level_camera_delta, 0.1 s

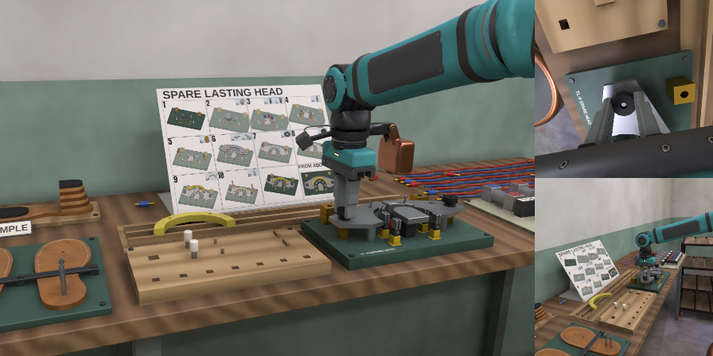R 151 323 919, 1 100 0, -39 0 92, 27. Base. Camera 379, 0 28 96, 100 -2 0

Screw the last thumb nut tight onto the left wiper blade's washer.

R500499500500565500473 B500500500
